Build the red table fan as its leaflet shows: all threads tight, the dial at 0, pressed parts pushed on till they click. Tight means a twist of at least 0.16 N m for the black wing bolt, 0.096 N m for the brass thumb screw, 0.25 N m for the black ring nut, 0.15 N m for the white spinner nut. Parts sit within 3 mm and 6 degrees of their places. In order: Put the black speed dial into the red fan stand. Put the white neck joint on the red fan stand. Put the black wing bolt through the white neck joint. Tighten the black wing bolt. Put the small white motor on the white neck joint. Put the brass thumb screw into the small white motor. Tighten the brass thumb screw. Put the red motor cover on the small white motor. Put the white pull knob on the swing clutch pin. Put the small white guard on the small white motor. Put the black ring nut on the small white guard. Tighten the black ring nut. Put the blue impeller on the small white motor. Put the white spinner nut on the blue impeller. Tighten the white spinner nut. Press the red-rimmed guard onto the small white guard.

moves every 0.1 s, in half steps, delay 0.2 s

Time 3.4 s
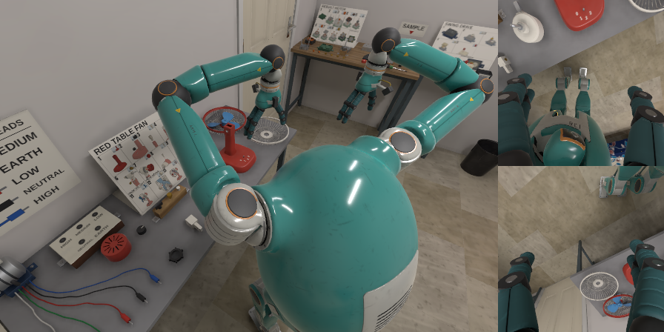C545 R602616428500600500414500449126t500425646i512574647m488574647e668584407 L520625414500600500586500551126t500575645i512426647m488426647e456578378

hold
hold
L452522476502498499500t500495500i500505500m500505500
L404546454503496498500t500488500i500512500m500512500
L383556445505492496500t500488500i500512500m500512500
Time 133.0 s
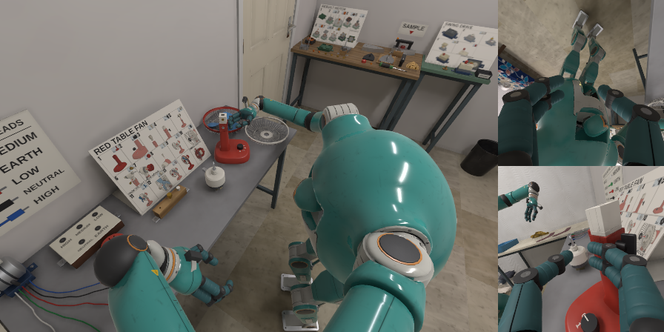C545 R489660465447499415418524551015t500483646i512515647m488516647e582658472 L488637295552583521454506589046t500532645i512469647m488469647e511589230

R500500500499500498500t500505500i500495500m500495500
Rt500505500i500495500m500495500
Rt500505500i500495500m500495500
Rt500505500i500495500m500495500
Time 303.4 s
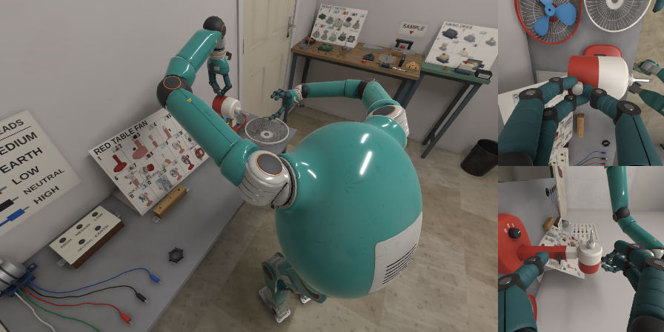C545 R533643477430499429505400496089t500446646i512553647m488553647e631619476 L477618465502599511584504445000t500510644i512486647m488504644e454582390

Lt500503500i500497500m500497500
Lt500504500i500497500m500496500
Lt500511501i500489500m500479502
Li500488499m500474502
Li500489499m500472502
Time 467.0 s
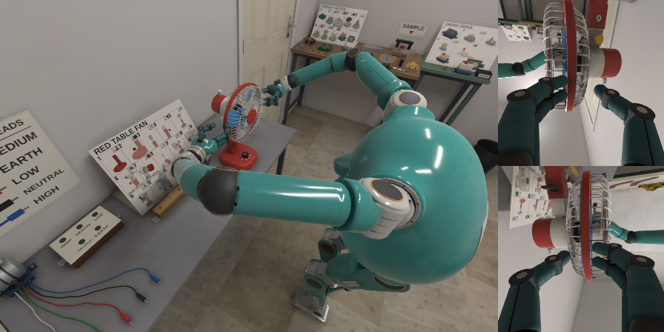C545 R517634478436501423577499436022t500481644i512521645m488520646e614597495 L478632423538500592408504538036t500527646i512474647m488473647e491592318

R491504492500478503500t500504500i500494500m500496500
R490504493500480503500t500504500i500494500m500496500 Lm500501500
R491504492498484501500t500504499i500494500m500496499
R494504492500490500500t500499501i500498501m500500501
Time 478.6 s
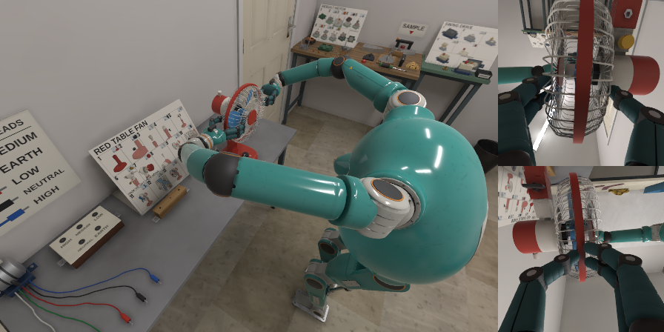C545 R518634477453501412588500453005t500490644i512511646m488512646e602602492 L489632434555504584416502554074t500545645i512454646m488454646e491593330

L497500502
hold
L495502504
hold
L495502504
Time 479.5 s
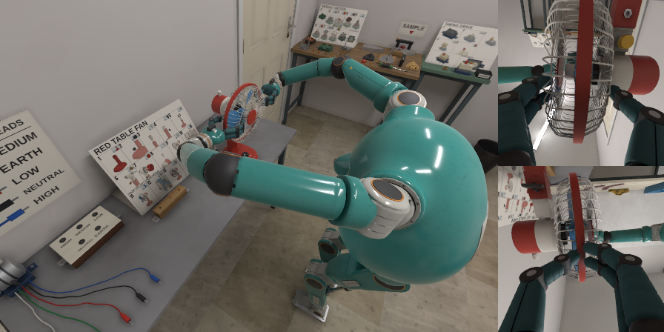C545 R518634477453501412588500453005t500490644i512511646m488512646e602602492 L489632434555504583417502555074t500545645i512454646m488454646e492594331

Ri500497499
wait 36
Ri500496499
hold
hold
hold
Rm500499500
hold
hold
hold
Rt500503500
hold
Rt500503499
Rt500503499m500497500
hold
Ri500496498m500497499
hold
hold
hold
hold
hold
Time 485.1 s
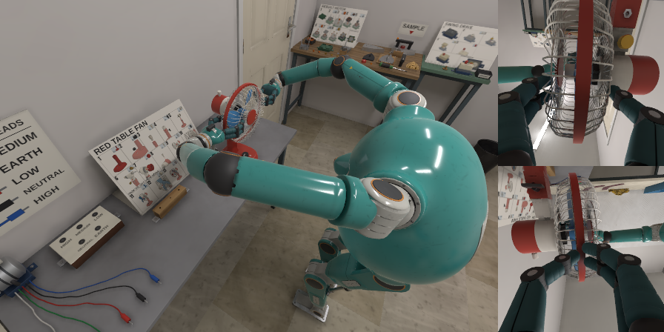C545 R518634477453501412588500453003t500490644i512509645m488511646e602602492 L488632434555504583417502555077t500546645i512452646m488452646e492594331

hold
hold
Lt500477497i500521498m500518499
Lt500493500i500506500m500505500
Rt500504498i500498500 Lt500501500i500499500m500499500
Lt500503500i500498500m500498500
Lt500504500i500498500m500498500
Rt500503499m500497499 Lt500505500i500497500m500497500
Rt500501500i500497499 Lt500505500i500497500m500497500
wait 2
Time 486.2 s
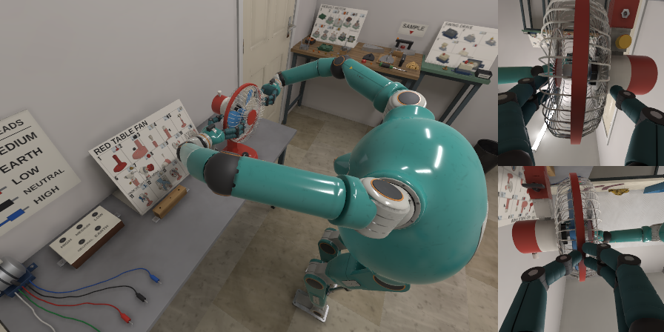C545 R518634477453501412588500453001t500492643i512510646m488511646e602602492 L488632434555504584416502555087t500552645i512447646m488447646e492594331

hold
Rm500496499 Li500501500m500501500
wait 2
R500502497
R502502496
R504500495
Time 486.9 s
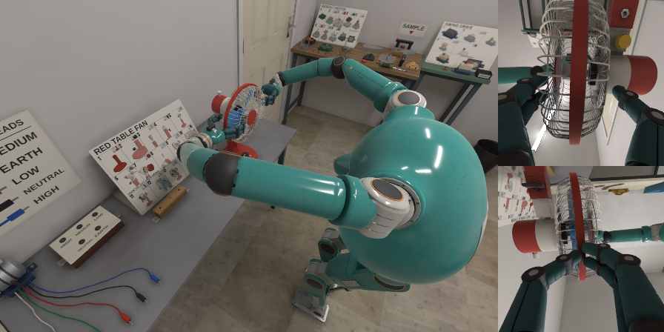C545 R518634477453501412588500453000t500492643i512509645m488510646e602602492 L488632434554504584416502554088t500553645i512447646m488447646e492594331

R504500495t500501500
R502500496t500502500i500498500m500497499
Rt500503499i500497499m500496498
Rt500504498 Li500501500
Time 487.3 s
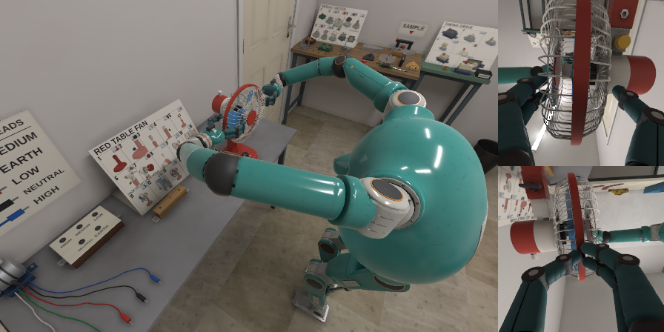C545 R519634476453501412588500453000t500493644i512508645m488508646e603601492 L488632434554504584416502554088t500553645i512448646m488447646e492594331

Rt500504498i500496498m500496498 Lm500501500
Rt500504498
Rt500504498i500495498m500495498
Rt500504498
Rt500505498i500494498m500494498 L499502498
Rt500506497i500493497m500494497
Rt500507497m500493497
Ri500492497 L500500500
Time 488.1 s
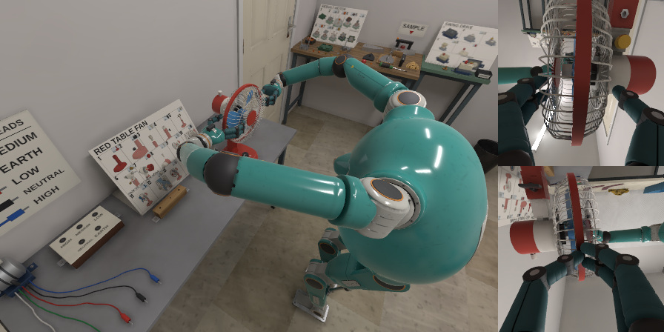C545 R519634476453501412588500453000t500495642i512507645m488508645e604601492 L488633434554504584416502554088t500553645i512448646m488448646e492594331

Rt500508496m500492496
R500500500t500505497i500495497m500495497
R501500504t500495501i500503500m500503500
R502500506t500485503i500512501m500512501
R505500506t500482503i500515502m500515502 Li500502500m500502500
R506500508i500512501 Lt500491500i500506500m500506500
R505500511 Lt500490500
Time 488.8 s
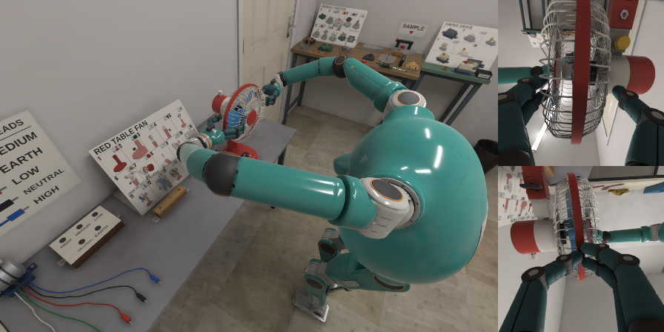C545 R519634477453501412588500453009t500487644i512513646m488513646e604602492 L488633434554504584416502554088t500553645i512448646m488448646e492594331

R507500517t500498500m500502500 Lt500501500i500502500m500502500
R515500527 Lt500496501i500507501m500507501
R526500525 Lt500484499i500516500m500516500
R538500514 Lt500470495i500525498m500525498
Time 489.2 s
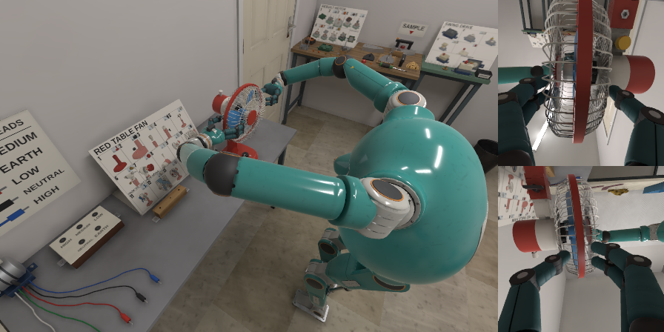C545 R521634480453501412588500453028t500477645i512522646m488522647e604603493 L488633434555504584416502554080t500548646i512451646m488450646e492594331

R550500498 Lt500471494i500525497m500525497
R559498486e556466516 Lt500469493i500529496m500528496
R565498480e561462512 L501500502500498500500t500470493i500528496
R566498479 L504500502500496500500t500473495i500526497m500526497
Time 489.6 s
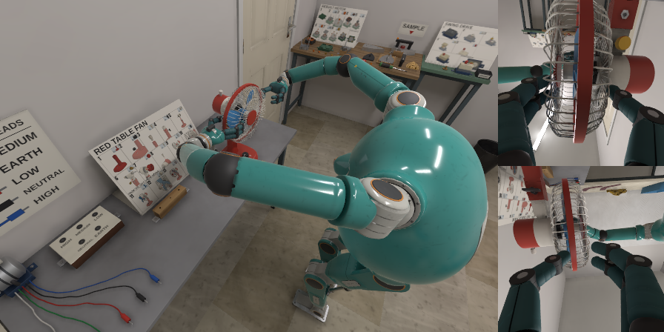C545 R530634482453501412588500453028t500477645i512522646m488522647e614598495 L488633434555504584416502555074t500544646i512453646m488453646e491594331

R566500479 L504500502500494500500t500475496i500524498m500524498
R565498480 L504500502500494500500t500477496i500522498m500522498
R548498484 L504500502500494500500t500478497i500521498m500521498
R520500493 L504500502500494500500t500479497
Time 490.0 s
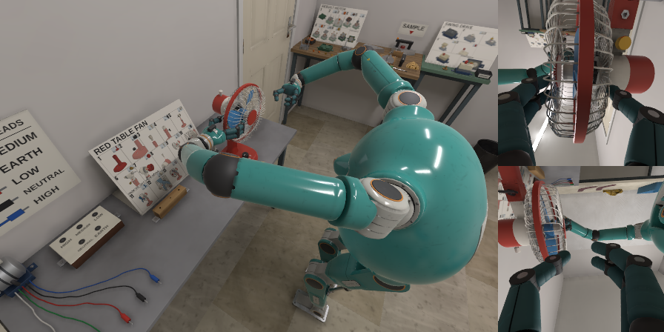C545 R545634477453501412588500453028t500477645i512522646m488522647e629593497 L489633434552504585415502552074t500544646i512453646m488453646e491593328

L504500502500494500500t500479497i500520498m500520498
L504500502500494500500
R500500500 Lt500480497
hold
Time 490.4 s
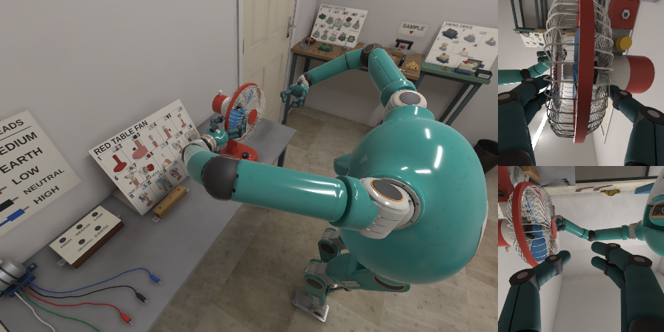C545 R549634475453501412588500453028t500477645i512522646m488522647e632592497 L490633434549504587413502549075t500545646i512453646m488453646e491592326

hold
L500500500500498500500i500519499m500519499
hold
Lm500518499
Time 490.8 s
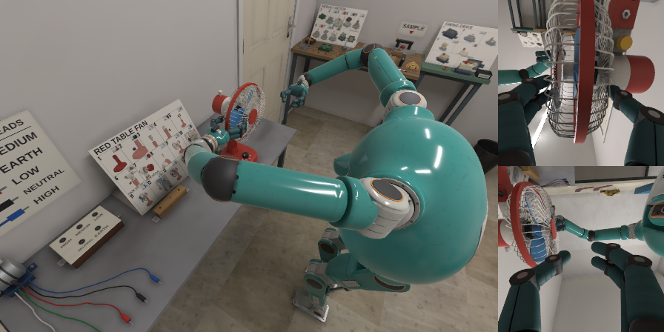C545 R549634475453501412588500453028t500477645i512522646m488522647e632592497 L490633434548504588412502548075t500545646i512454646m488453646e491592326

L498500501i500518499
hold
Li500519499
hold
hold
hold
hold
hold
hold
hold
hold
hold
hold
hold
hold
hold
hold
hold
hold
hold
hold
hold
hold
hold
hold
hold
hold
hold
hold
hold
hold
hold
Li500519498
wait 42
Lt500481498i500518499
Lt500491500i500508500m500508500
Lt500501500i500499500m500499500
Lt500501500i500498500m500498500
Lt500503500i500497500m500497500
Lt500504500i500497500m500497500
Lt500509500i500492500m500492500
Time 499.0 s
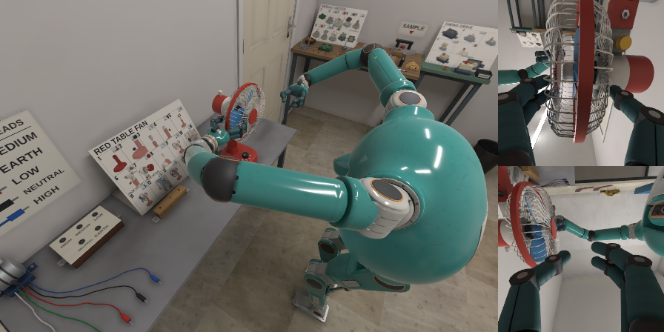C545 R549634475453501412588500453028t500477645i512522646m488522647e632592497 L490633434547504588412502547081t500548646i512450646m488450646e491592326

Lt500510500i500492500m500492500
Li500495500m500495500
hold
hold
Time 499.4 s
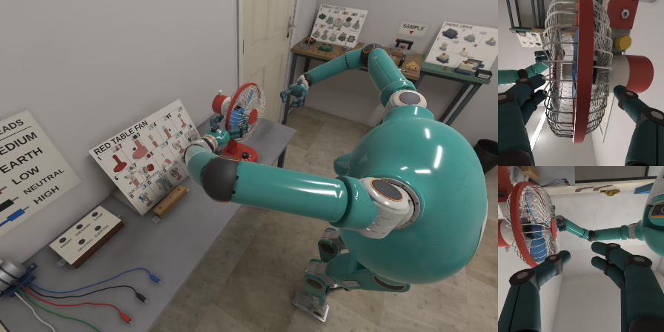C545 R549634475453501412588500453028t500477645i512522646m488522647e632592497 L490633434547504588412502547097t500557646i512443646m488443646e491592326

hold
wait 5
L495500489
L485500473
L480498463
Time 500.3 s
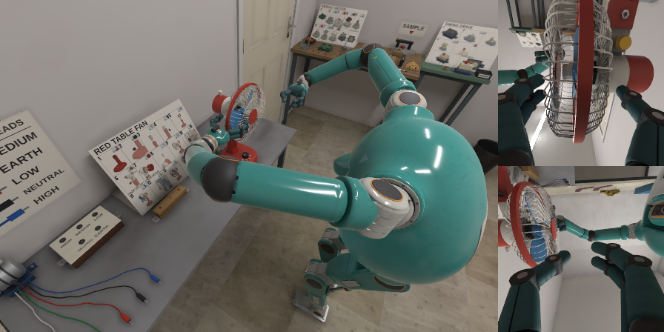C545 R549634475453501412588500453028t500477645i512522646m488522647e632592497 L490633434547504588412502547098t500558646i512443646m488443646e491592325

L479498458
L479498458e501492477
L480498460
L480498463
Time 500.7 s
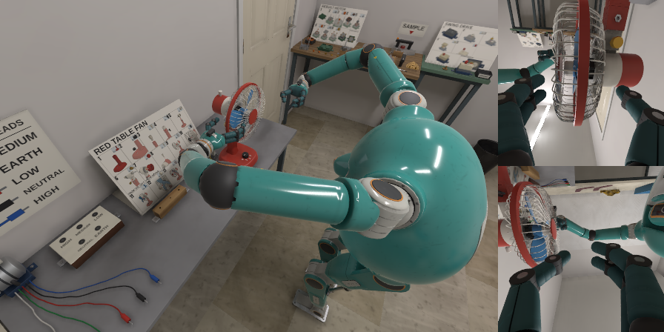C545 R549634475453501412588500453028t500477645i512522646m488522647e632592497 L486632426547504588412502547098t500558646i512443646m488443646e491591319

L479498461
L485498459
L495498459
L511500457
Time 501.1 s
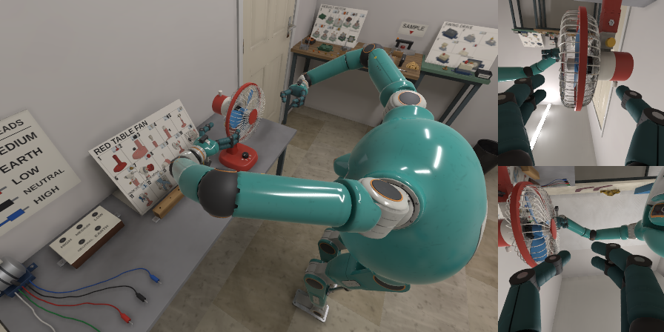C545 R549634475453501412588500453028t500477645i512522646m488522647e632592497 L481632417547504588412502547098t500558646i512443646m488443646e491591313

L524500455e509484458
L533498454e513480453
L538496454e513484453
L540502453e515490447
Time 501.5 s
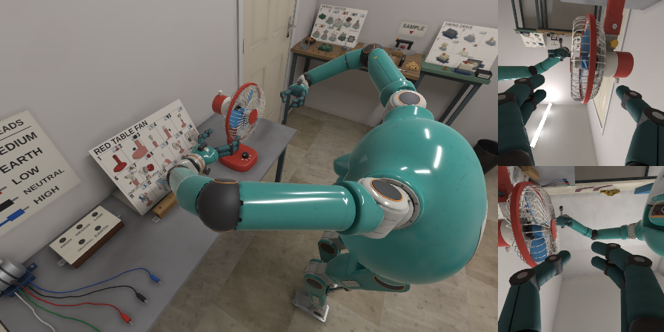C545 R549634475453501412588500453028t500477645i512522646m488522647e632592497 L485631406547503588412502547098t500558646i512443646m488443646e493588304

L540498453e518500440
L540500453e519502439
L540498453
L530500466
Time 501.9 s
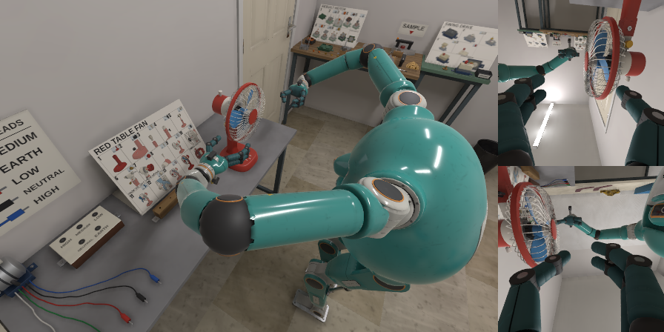C545 R549634475453501412588500453028t500477645i512522646m488522647e632592497 L493631397547503588412502547098t500558646i512443646m488443646e497587291

L512498486
hold
hold
hold
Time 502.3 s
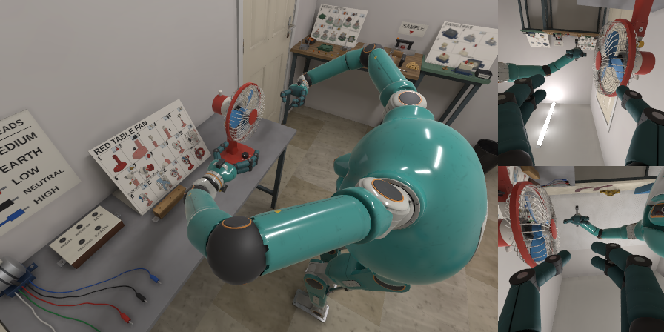C545 R549634475453501412588500453028t500477645i512522646m488522647e632592497 L498631391547504588412502547098t500558646i512443646m488443646e499586286

hold
hold
hold
hold
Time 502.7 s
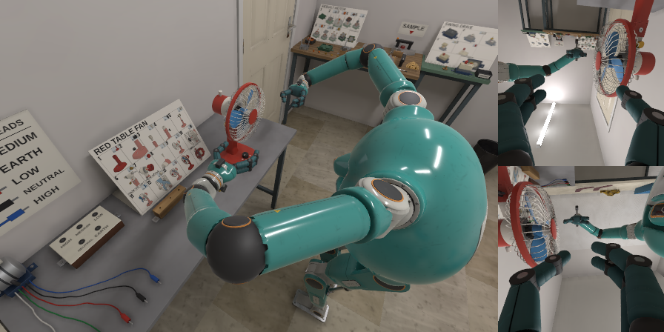C545 R549634475453501412588500453028t500477645i512522646m488522647e632592497 L498631391547504588412502547098t500558646i512443646m488443646e499586286

hold
hold
hold
hold
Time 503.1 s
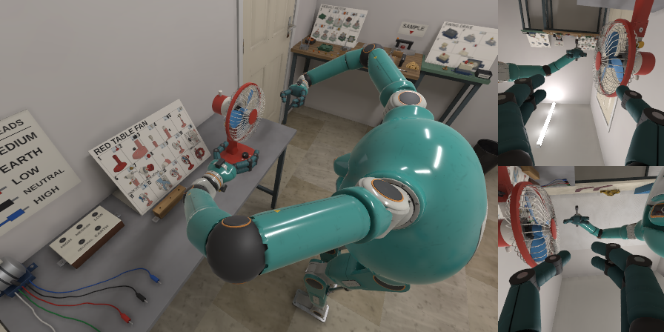C545 R549634475453501412588500453028t500477645i512522646m488522647e632592497 L498631391547504588412502547098t500558646i512443646m488443646e499586286

hold
hold
hold
hold
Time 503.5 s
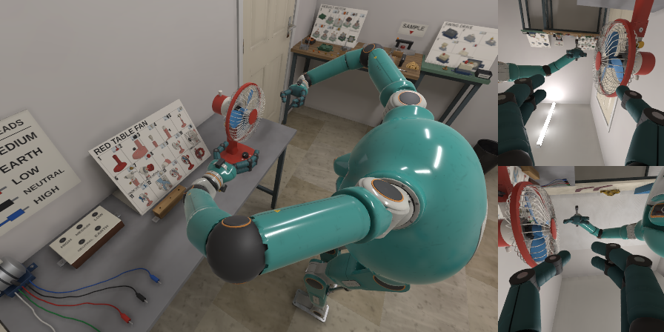C545 R549634475453501412588500453028t500477645i512522646m488522647e632592497 L498631391547504588412502547098t500558646i512443646m488443646e499586286

done
